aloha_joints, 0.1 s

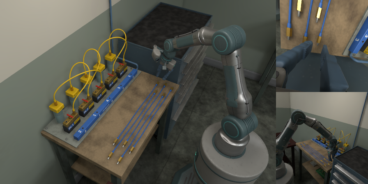R joints 29 23 105 10 40 56, 542 -251 65, 24 0 -97, 97 -4 24, 30. Torso joints 27. Base. Camera 175 866 1051, 30 -65 -70, -90 -44 3
[0.503, 0.406, 1.836, 0.173, 0.691, 0.984, 0.33, 0.027, 0.000, 0.000, 0.000]

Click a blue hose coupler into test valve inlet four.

[0.505, 0.407, 1.834, 0.158, 0.695, 0.991, 0.33, 0.027, 0.000, 0.000, 0.000]
